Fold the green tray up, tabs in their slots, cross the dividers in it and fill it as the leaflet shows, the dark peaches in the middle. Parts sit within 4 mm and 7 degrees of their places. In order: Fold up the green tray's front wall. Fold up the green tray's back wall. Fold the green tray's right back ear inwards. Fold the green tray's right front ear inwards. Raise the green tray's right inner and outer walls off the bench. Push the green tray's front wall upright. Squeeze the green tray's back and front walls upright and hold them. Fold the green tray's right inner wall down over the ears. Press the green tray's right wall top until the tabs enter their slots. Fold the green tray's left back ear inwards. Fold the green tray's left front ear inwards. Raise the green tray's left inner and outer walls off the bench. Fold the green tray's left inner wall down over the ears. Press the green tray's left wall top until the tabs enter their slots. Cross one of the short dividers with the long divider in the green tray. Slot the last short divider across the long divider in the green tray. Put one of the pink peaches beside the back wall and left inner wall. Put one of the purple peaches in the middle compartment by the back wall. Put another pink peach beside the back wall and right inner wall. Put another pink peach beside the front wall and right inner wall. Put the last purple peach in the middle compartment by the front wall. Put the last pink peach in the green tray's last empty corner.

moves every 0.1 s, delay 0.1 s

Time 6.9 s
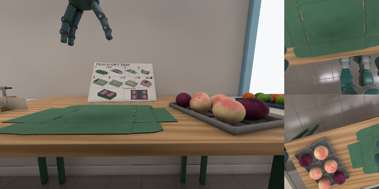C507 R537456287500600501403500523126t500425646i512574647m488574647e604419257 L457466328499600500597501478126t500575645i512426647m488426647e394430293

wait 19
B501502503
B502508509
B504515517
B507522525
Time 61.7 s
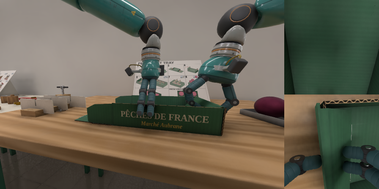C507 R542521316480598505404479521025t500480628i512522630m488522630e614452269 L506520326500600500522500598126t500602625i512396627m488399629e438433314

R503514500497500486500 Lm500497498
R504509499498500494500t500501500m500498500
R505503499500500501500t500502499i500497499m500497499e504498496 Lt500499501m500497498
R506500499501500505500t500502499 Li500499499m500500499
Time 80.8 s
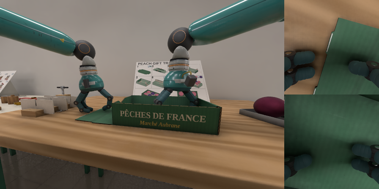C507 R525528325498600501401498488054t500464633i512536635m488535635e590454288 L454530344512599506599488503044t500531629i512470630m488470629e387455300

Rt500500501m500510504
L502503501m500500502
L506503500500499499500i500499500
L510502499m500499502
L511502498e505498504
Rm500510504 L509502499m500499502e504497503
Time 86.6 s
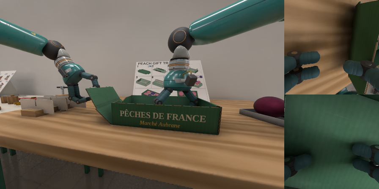C507 R525528325498600501401498488055t500464633i512536636m488537636e590454288 L452514339563577487575436484030t500524630i512477631m488477631e375455285

Ri500510504 L500501501
L503501501
Rt500497502m500509504 L518503499
L534504497
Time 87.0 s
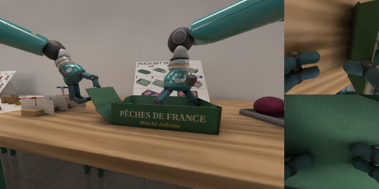C507 R525528325498600501401498488055t500464633i512536636m488537636e590454288 L453514339563577487575436484030t500524630i512477631m488477631e375455285

L543500500
Ri500510503 L544495502
Rt500497502 L545494501
L544498498
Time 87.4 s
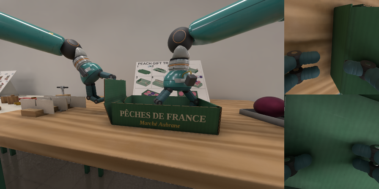C507 R525528325498600501401498488055t500464633i512536636m488537636e590454288 L474513337563577487575436484030t500524630i512477631m488477631e383457296

Rm500509503 L536503498500499502500
L527507499501499504500
Rm500508503 L517509500502500510500
L508511500502500516500t500503502
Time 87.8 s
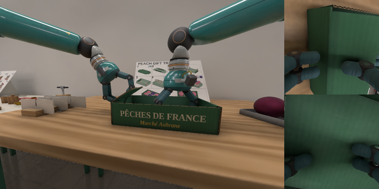C507 R525528325498600501401499488055t500464634i512536636m488537636e590454288 L485514336559580488578440483027t500521627i512477631m488477631e388457302

Ri500511503 L504513501503500518500t500505503e521489514
L502514501503500518500t500501503i500503500m500503500e523489514
L500514501503500519500t500500501i500502499m500502499
L499516501503500519500t500498500i500503499m500503499
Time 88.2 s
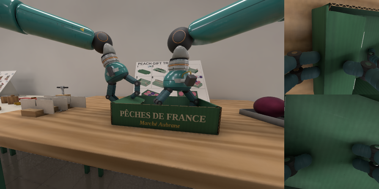C507 R525528325498600501401498488055t500464634i512536636m488537636e590454288 L487518336537593492591462481029t500523628i512478631m488477631e397453308

Rt500496502m500507503 L499517501503500519500
L498519502503500519500i500501500m500501500
L498518502503500517500
L497516502503500514500t500498500i500502500m500502500
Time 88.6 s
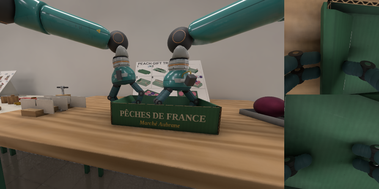C507 R525528325498600501401498488055t500464634i512536636m488537636e590454288 L486524336511599498597489479027t500523628i512479630m488479630e409451314

L496510502501499507500t500497500
L495504502499499499500t500496499i500503499m500503499
Rt500496503m500506503 L494501502498500495500t500495499i500503499
L494500503499500495500i500504499m500504499
